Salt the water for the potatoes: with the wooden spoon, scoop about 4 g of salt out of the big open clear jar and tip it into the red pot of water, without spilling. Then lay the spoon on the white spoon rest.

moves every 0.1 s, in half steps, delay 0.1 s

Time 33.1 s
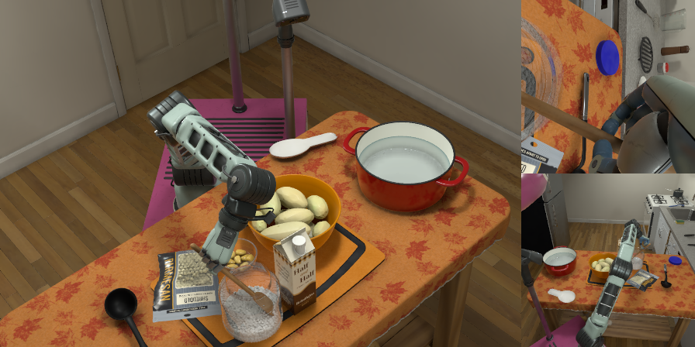C542 R453815527452585522480514403002t515528591i515546592m505538553r491536547l482535543e427790631

R494504502499500490500
R493500504499500490500
R491496502498500488500
R488492502500500487500
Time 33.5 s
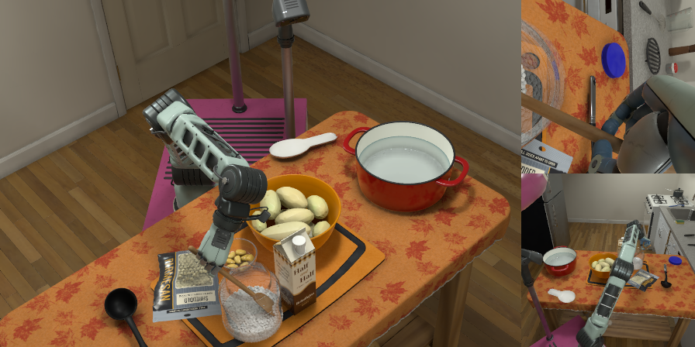C542 R452817527459589522481515403002t515528591i515546592m505538553r491536547l482535543e424789632

R488488502501500489500
R487486503499500490500
R485484504498500488500
R487478503499500490500
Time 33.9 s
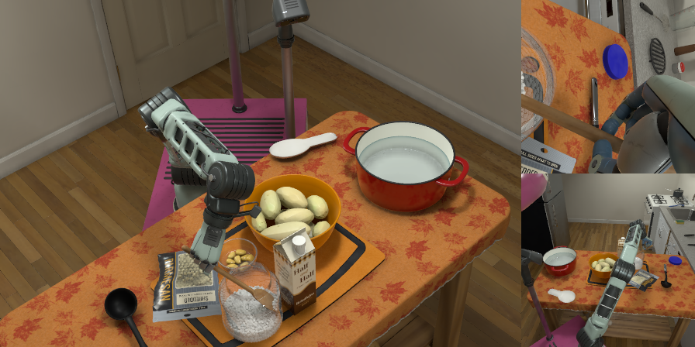C542 R450815527467592522482516403002t515528591i515546592m505538553r491536547l482535543e421789633

R488472502499500493500
R484472503
R474474503500500497500
R471478503502500496500
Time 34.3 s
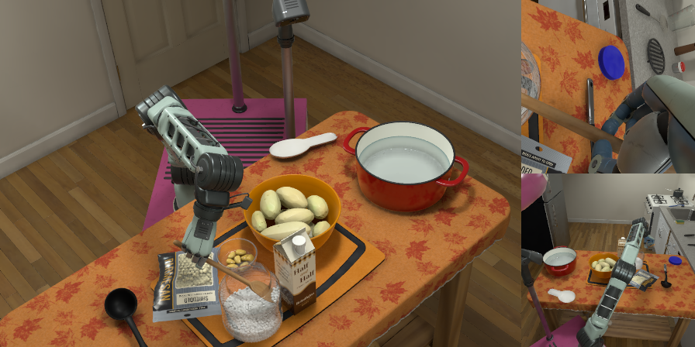C542 R446810527471593521483517403002t515528591i515546592m505538553r491536547l482535543e420788634

R473480502501500494500
R474488503498500491500
R474498503500500487500e471496509
R474502503500500484500e468498508
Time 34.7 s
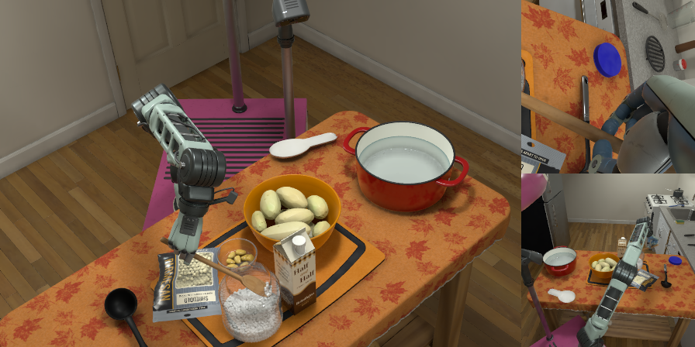C542 R440807528476595521484518403002t515528591i515546592m505538553r491536547l482535543e417787636

R473506502500500484500
R474506503500500484500
R477508504499500483500
R477508504497500481500
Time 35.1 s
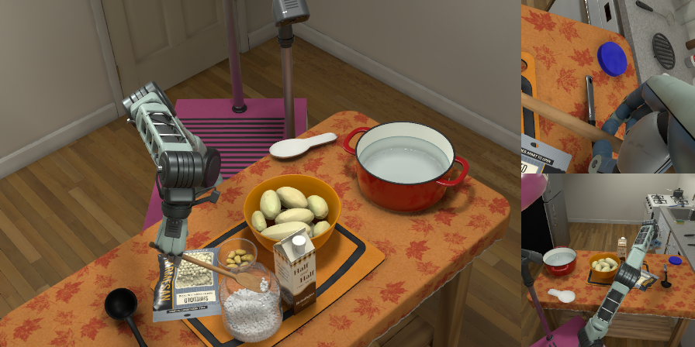C542 R435809528487597522486520403002t515528591i515546592m505538553r491536547l482535543e410787638

R476510502498500478500
R476514502499500477500
R477514504500500474500
R477518504500500472500
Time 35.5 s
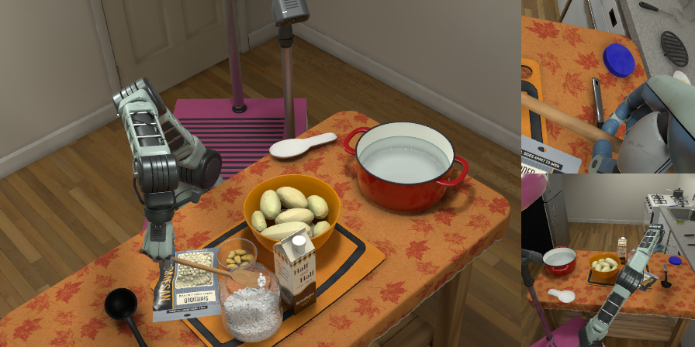C542 R430812528503598521490521403002t515528591i515546592m505538553r491536547l482535543e403786642

R477524504500500469500
R478528502499500467500
R483530501499500467500e448510512
R488534502499500464500e444512510
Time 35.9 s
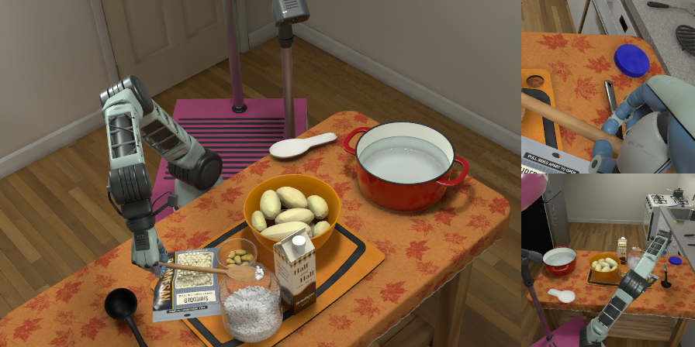C542 R426818528526594520495522403002t515528591i515546592m505538553r491536547l482535543e395786645

R493536504499500464500e446514511
R497536503499502464500e445516509
R501538502499502462500
R508540501499500462500
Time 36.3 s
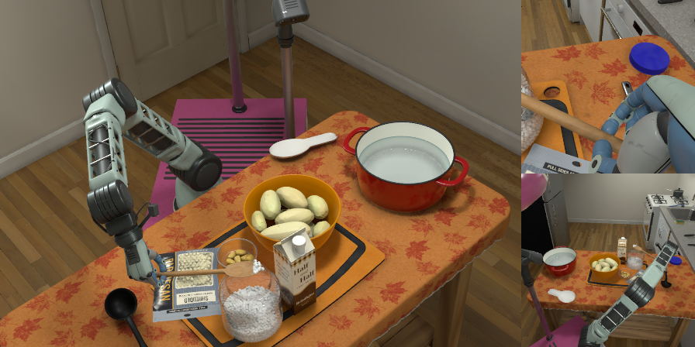C542 R425827528551584519500522402002t515528591i515546592m505538553r491536547l482535543e383789647

R514540501498500463500
R517538502497500466500
R518534503500500469500
R517522502499500477500
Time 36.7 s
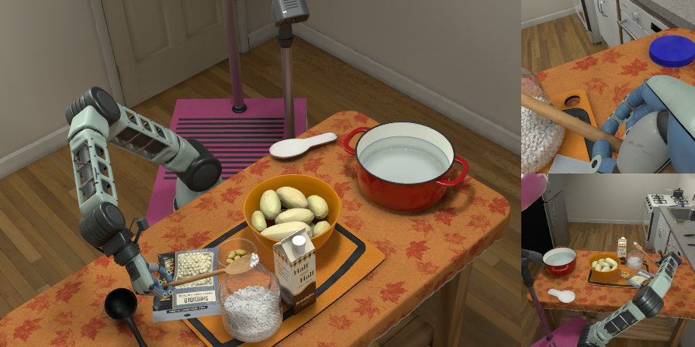C542 R429835528571568518506520402002t515528591i515546592m505538553r491536547l482535543e370795647

R511512501498500486500
R507504502
hold
hold
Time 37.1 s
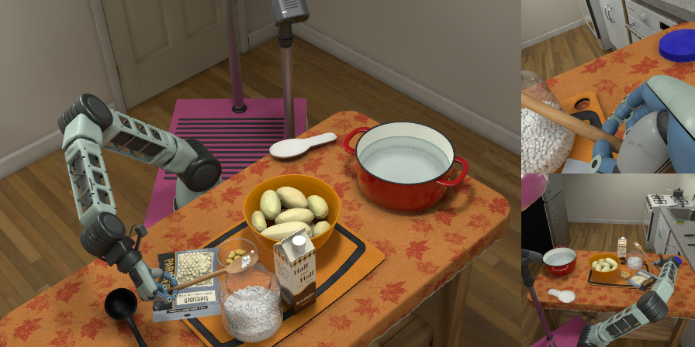C542 R431838528577561518508519402002t515528591i515546592m505538553r491536547l482535543e364800646

hold
hold
R503498503
hold
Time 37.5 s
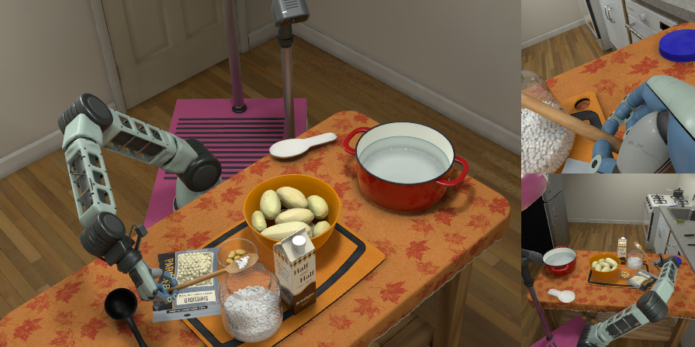C542 R431838528577561518508519402002t515528591i515546592m505538553r491536547l482535543e364800646

hold
hold
hold
hold
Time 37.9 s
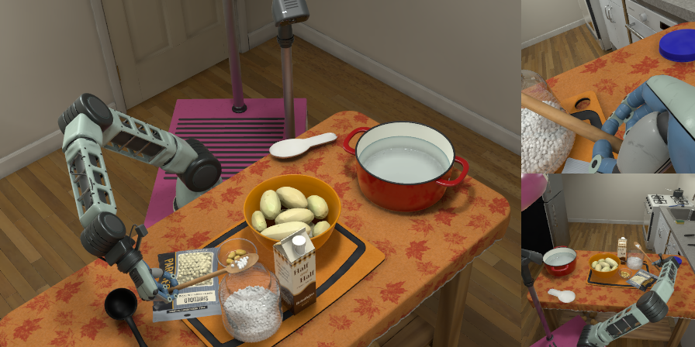C542 R431838528577561518508519402002t515528591i515546592m505538553r491536547l482535543e364800646

hold
hold
R501488504500498500500
R501476510500496500500
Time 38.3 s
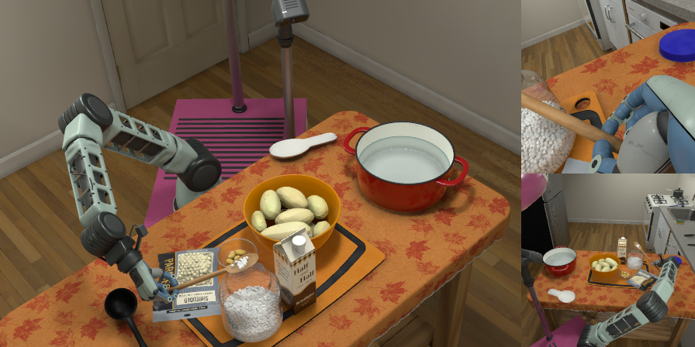C542 R431838528577561518508519402002t515528591i515546592m505538553r491536547l482535543e364800646

R499460521500494503500
R500448534499488506500
R510440546499482508500
R518438553499480511500
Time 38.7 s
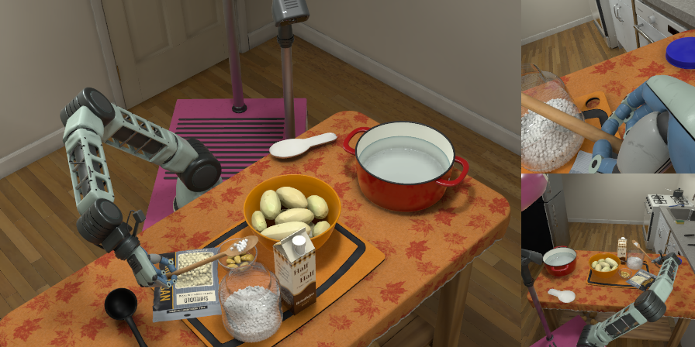C542 R430829533574563524515519403002t515528591i515546592m505538553r491536547l482535543e366797649

R530442555500478513500e520480517
R539448556499476514500
R548456554497476513500
R556460552497476513500
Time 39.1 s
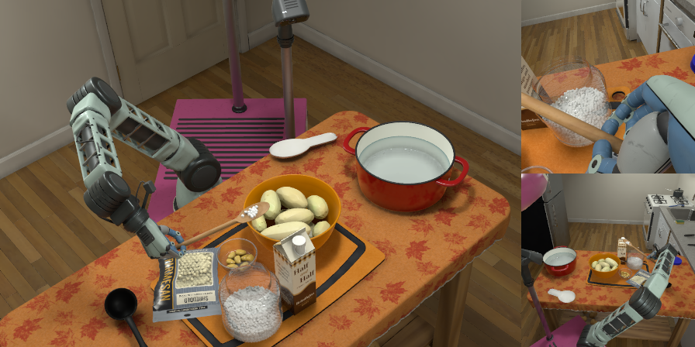C542 R437817546562571534529520406002t515528591i515546592m505538553r491536547l482535543e370792653

R564466548497476513500
R571470548496476514500
R575476547496476514500
R580480546495476512500
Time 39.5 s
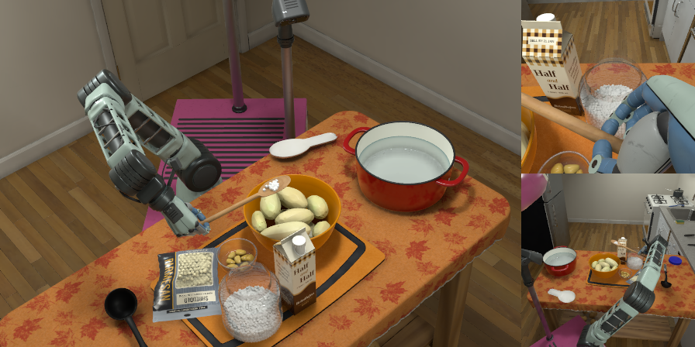C542 R451811556547577542543522412002t515528591i515546592m505538553r491536547l482535543e378787655

R583484543495476512500e535490492
R590486542495476512500e538492486
R594490541493476511500e544492484
R597494539492478512500e546492483
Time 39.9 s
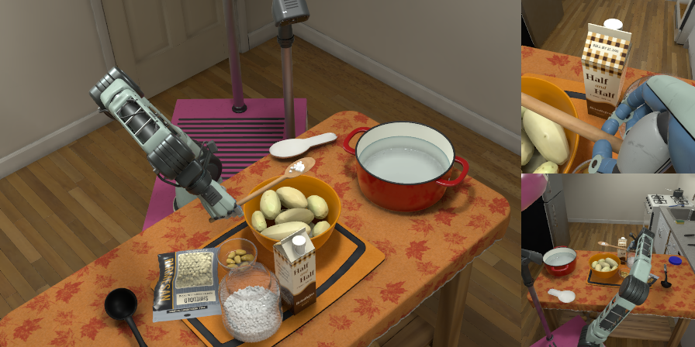C542 R469808565531583546556523421002t515528591i515546592m505538553r491536547l482535543e387785653

R600496539492478512500
R606498539491476510500
R607500538491476508500
R605502535491478508500
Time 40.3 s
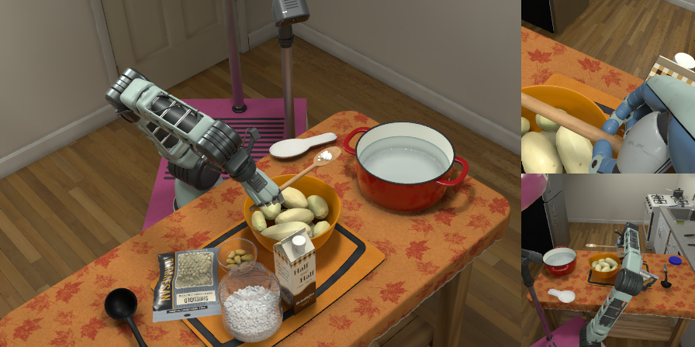C542 R492808574515588544568523430002t515528591i515546592m505538553r491536547l482535543e398783649

R605504532491478508500e560508463
R608506533491478508500e564512458
R608508533491480508500e569516458
R609508534489480506500e575518461
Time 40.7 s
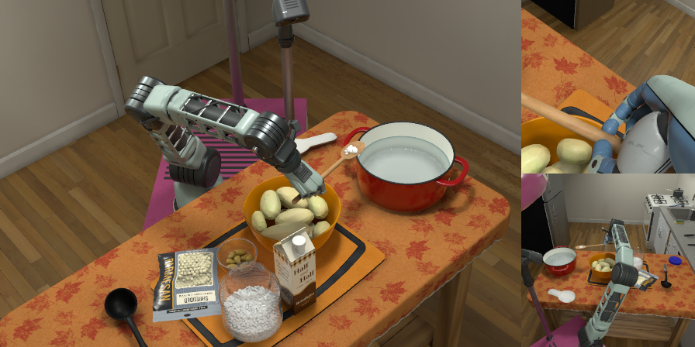C542 R515810580502592540577524441002t515528591i515546592m505538553r491536547l482535543e412785641

R605508530489478506500e577520462
R607510528491478505500i505481484e584524464
R605512527491480505500e588528465
R603510526490480503500e589532470
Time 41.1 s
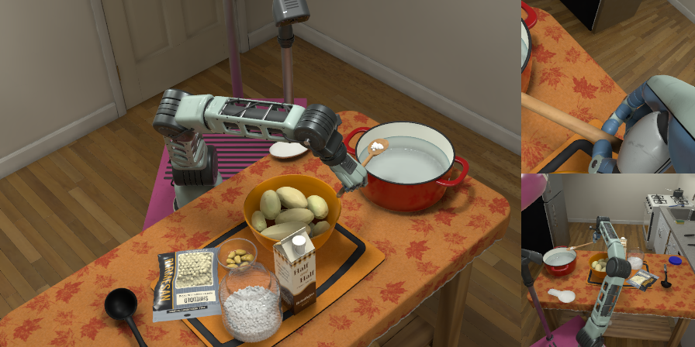C542 R538813586491594533585524453002t515528591i515546592m505538553r491536547l482535543e429789633

R592510523491482502500
R576508520494484502500
R553504513496490501500
R532502507496494501500
